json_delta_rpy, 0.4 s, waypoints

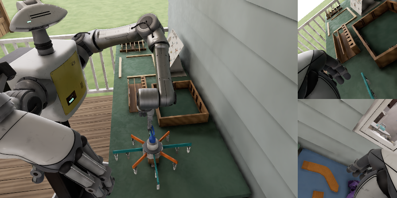R 442 -532 546, 0 0 -100, 100 0 0, 104, tips 9 -10 133, 25 112 135, 7 113 135, -11 113 131. L 466 -13 209, 0 0 -100, 37 -93 0, 78, tips 11 -1 133, 25 -95 136, 6 -95 135, -11 -95 132. Base. Camera 615 -701 852, -16 79 -59, 98 17 -4

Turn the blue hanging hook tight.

{"right": {"position": {"x": 1.0, "y": 1.4, "z": 0.2}, "rotation": {"roll": -0.1, "pitch": 0.1, "yaw": 0.0}}, "left": {"position": {"x": 30.8, "y": -8.6, "z": -1.0}, "rotation": {"roll": 0.0, "pitch": 0.1, "yaw": 9.8}, "grip": 0.67, "thumb": {"thumb_x": 1.2, "thumb_y": -9.1, "thumb_z": 1.1}, "index": {"index_x": 0.0, "index_y": 0.1, "index_z": -0.1}, "middle": {"middle_x": 0.0, "middle_y": 0.2, "middle_z": 0.0}, "ring": {"ring_x": 0.0, "ring_y": 0.3, "ring_z": 0.0}}, "base": {"forward": 0.1, "left": 0.2, "turn_left": 0.0}}
